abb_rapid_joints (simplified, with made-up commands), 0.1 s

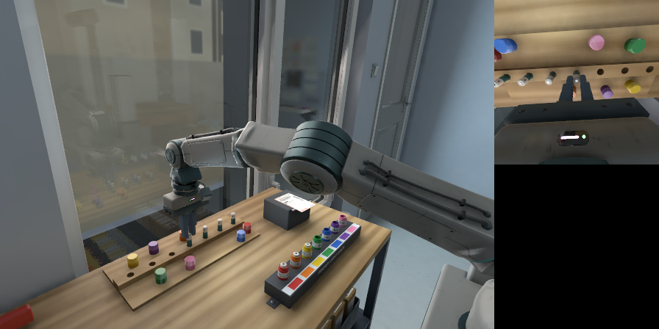R joints 59 65 -42 52 39 75 -2, 233 -663 64, 0 0 -100, 100 0 0, 13. Torso joints 465. Base. Camera 610 -119 485, -70 -63 -33, -67 74 2
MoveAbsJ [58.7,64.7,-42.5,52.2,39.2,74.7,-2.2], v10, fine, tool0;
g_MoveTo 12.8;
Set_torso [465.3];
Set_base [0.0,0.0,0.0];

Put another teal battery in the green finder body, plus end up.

MoveAbsJ [58.6,62.6,-42.9,52.0,38.3,76.8,-2.0], v150, fine, tool0;
g_MoveTo 7.6;
